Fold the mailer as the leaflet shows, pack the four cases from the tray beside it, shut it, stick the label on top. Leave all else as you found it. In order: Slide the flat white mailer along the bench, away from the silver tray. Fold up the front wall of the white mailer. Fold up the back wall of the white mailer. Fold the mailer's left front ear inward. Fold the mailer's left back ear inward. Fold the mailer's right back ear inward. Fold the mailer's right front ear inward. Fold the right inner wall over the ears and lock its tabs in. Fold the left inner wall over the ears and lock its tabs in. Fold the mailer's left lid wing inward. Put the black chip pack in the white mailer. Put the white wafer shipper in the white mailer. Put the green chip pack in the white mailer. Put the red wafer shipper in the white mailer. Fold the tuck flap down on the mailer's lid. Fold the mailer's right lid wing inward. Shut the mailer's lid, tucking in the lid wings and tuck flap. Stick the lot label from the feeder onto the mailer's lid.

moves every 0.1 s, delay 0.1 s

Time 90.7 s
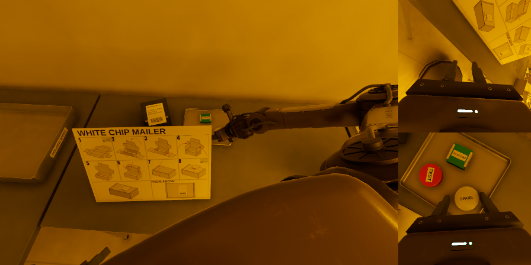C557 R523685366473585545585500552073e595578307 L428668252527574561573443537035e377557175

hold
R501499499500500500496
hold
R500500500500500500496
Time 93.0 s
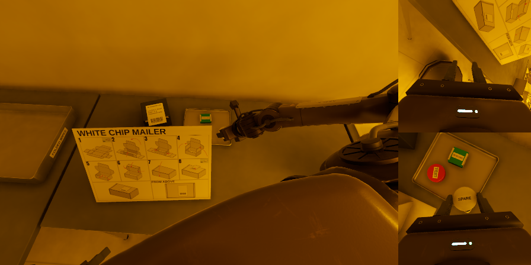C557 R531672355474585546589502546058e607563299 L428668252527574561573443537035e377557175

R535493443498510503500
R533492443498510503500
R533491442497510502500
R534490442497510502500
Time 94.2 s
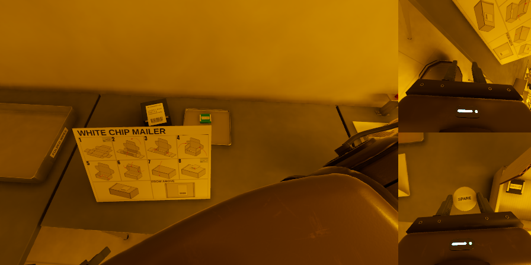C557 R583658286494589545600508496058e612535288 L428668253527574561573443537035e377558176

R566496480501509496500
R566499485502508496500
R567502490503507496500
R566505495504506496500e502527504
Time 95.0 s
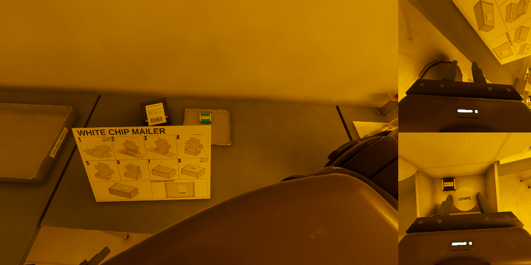C557 R637664279511585551597501477058e613553289 L428668253527574561573443537035e376557176

R506545528
R503536523
R502524515
R501514508
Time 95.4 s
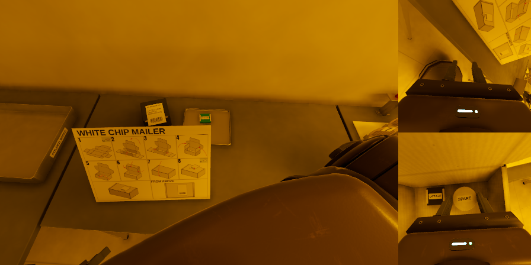C557 R640682290512585551597500477058e612561288 L428668252527574561573443537035e376557175

hold
R499501500
hold
hold
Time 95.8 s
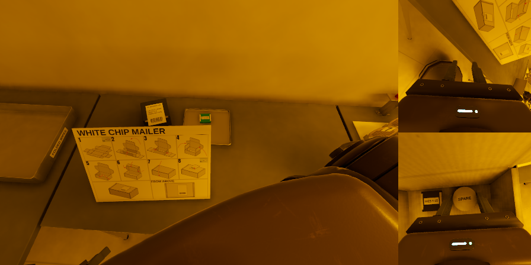C557 R641685291512585551597500477058e612562288 L428668252527574561573443537035e376557176

hold
hold
R500499499501500500510
R500499499501500500509
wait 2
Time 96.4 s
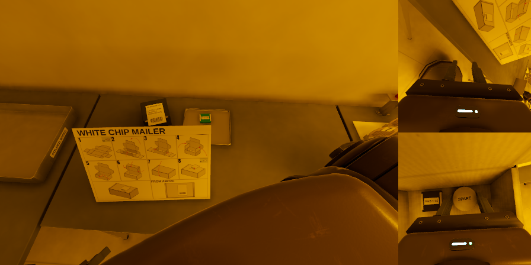C557 R641685291512585552597500477066e612563288 L428668253527574561573443537035e376557176

hold
hold
R499492494
R497477486
R495462476
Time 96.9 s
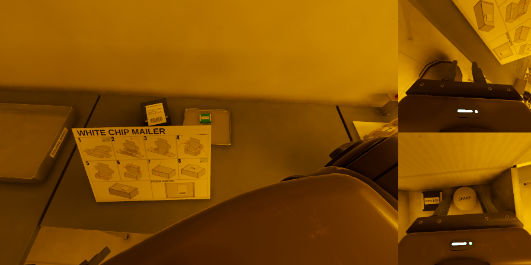C557 R640682289512585552597500477067e613560288 L428668252527574561573443537035e376557175

R492450468
R483450471500499500500
R468459480499498501500
R452472491498498503500
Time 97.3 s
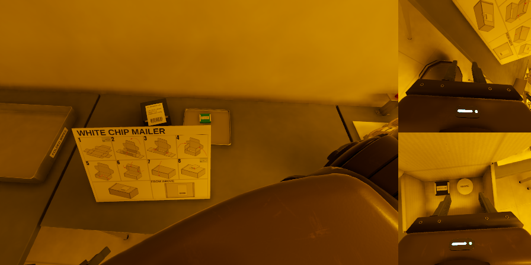C557 R634662278512585551597500477067e613547290 L428668253527574561573443537035e376558176

R440484501498497504500
R433493507498496505500
R430498510497495507500
R431503513497495508500
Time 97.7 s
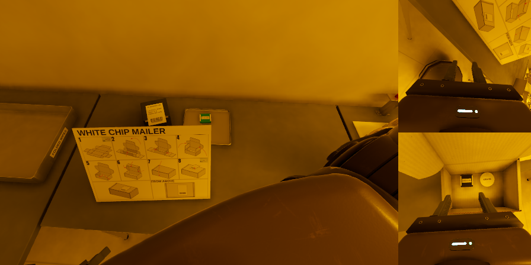C557 R608656279505587548598505482067e611538291 L428668253527574561573443537035e377557176

R433507517496496509500
R436511523495496509500
R439514529495496508500
R444516534494497507500
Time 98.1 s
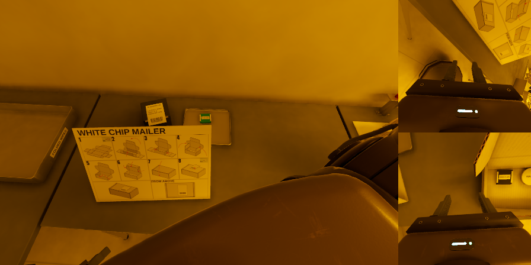C557 R578660289490590543598516487067e610535291 L428668253527574561573443537035e377557176

R449517540494497507500
R454516544493496505503
R459514547493496503500
R463512550493497501500
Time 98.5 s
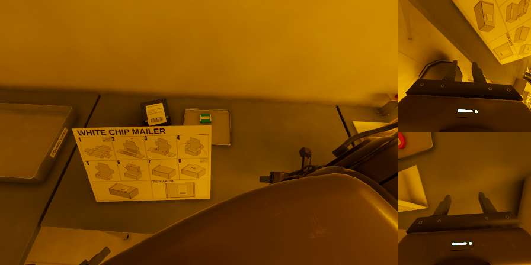C557 R556667309480592534597524491067e612540291 L428668252527574561573443537035e377557176

R465510552493497499500
R466507554493497498503
R467506554494497497500
R467504554494497495500
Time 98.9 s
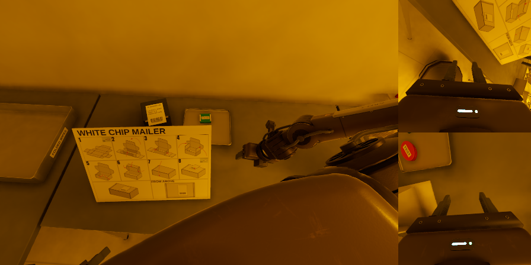C557 R541671333480595524597522492070e609560296 L428668252527574561573443537035e377557175

R466502554495497494500e465551529
R466500554496497494500
R466499554497496493500
R465497552497496492500
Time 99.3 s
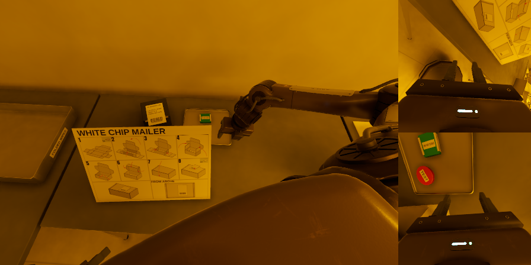C557 R526672359487598516599514495070e590579310 L428668252527574561573443537035e377557175

R465495551498497492500
R468495546499498492500
R473496538500498493500
R482496526500498495500
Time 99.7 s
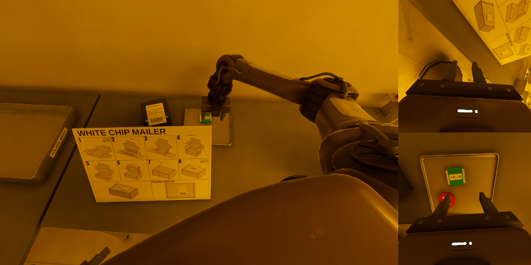C557 R512670381497599512600503500070e562583323 L428668252527574561573443537035e377557174

R494498511
hold
hold
hold
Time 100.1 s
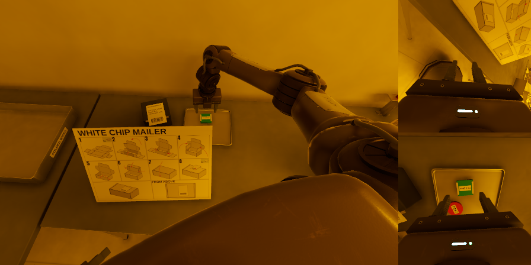C557 R508670386500599512600500501070e557582324 L429668252527574561573443537035e377557175

hold
R499514501500500500497
R498527503500501500500
R499530503
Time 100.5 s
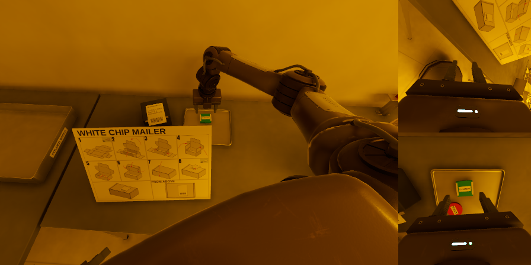C557 R508674386500599512600500501070e553584324 L428668252527574561573443537035e377557175

R500526503
R501519502501500500500
R501513501
R501506500
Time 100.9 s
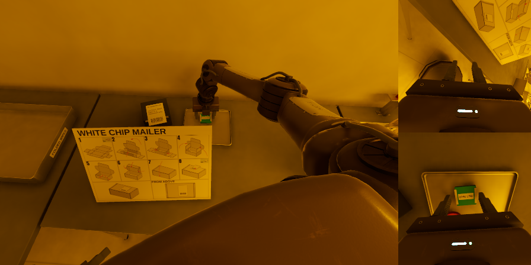C557 R508685388501599512600499500067e546586323 L428668252527574561573443537035e377557175

hold
hold
R501499499500500500496
hold
hold
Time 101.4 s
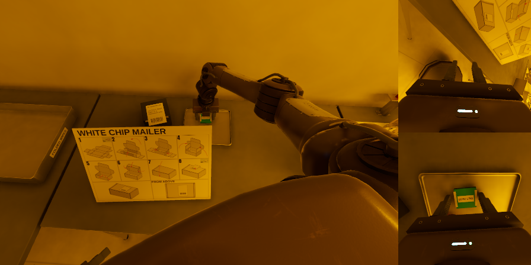C557 R508686388501599512600499500067e546586323 L428668252527574561573443537035e377557175

hold
hold
R501499498500500500496
hold
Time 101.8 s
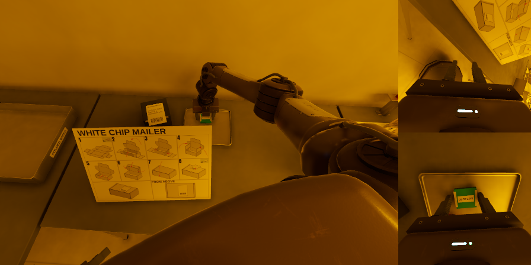C557 R508686388501599512600499500059e546586323 L428668252527574561573443537035e377557175

R501499499500500500496
hold
R500499499500500500496
hold
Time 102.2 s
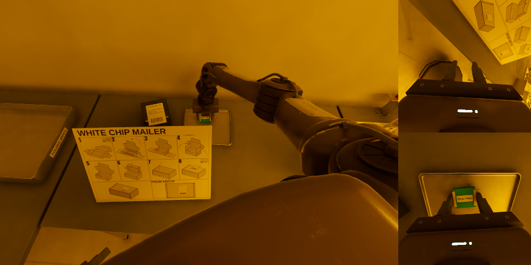C557 R508686388501599512600499500053e545586323 L428668252527574561573443537035e377557175

R501499498501500501496
hold
R502499499500500500500
hold
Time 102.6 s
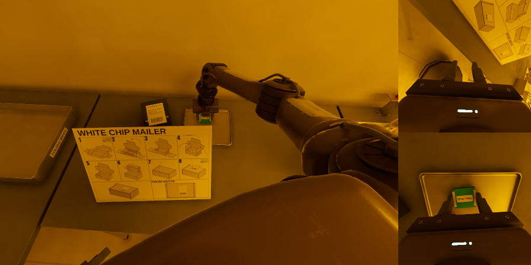C557 R508686388500599513600500500053e547587323 L428668252527574561573443537035e377557175

hold
hold
R501483498
R503470495500501501500
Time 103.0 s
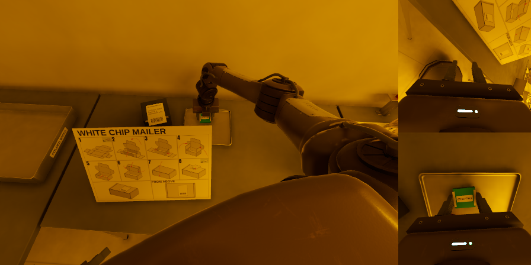C557 R508685388501599512600499500053e549586323 L429668252527574561573443537035e377557175

R513474482499502502500
R523485468499503504500
R531494457500504505500
R535499450501504505500
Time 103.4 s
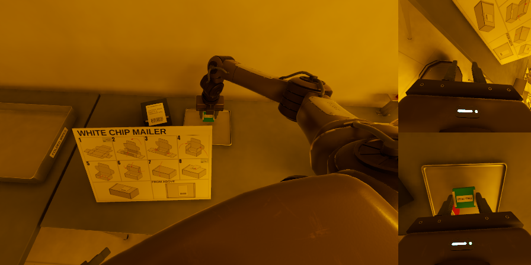C557 R514675378497599513600504496053e572585318 L429668252527574561573443537035e377557174

R535501446501504506500
R534500445502505506500
R533499446503505505500
R532498446503505504500
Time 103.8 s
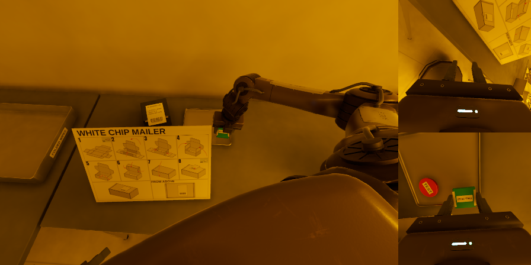C557 R529676355490598517599512490053e597577305 L428668252527574561573443537035e377557175

R532496446504504504500
R533494446505504504500
R533492447505504504500
R533490447505504503500
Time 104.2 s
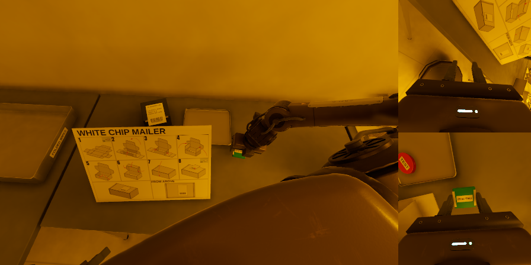C557 R543674331486596524597518484053e610556295 L428668252527574561573443537035e377557175

R534488449506505503500
R535487451506505502500
R537484453505504501500e499467494
R539482456504503501500
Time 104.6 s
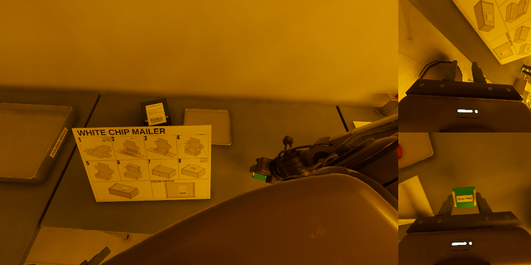C557 R558668308485594532595522479053e611537291 L428668252527574561573443537035e377557175

R543481459503503500500
R547481462502502498500
R551482467499501497500
R555485472496501496500
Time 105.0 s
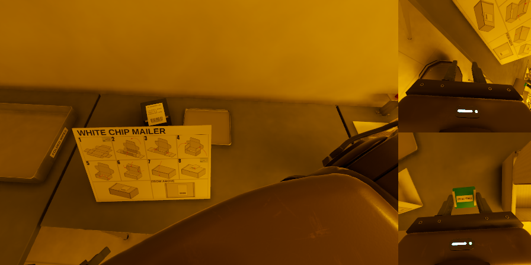C557 R577660290488593535595521476053e608528292 L428668253527574561573443537035e377557176

R559491477492500494500
R562498481489498492500
R561508485488498492500
R555519489487498492500
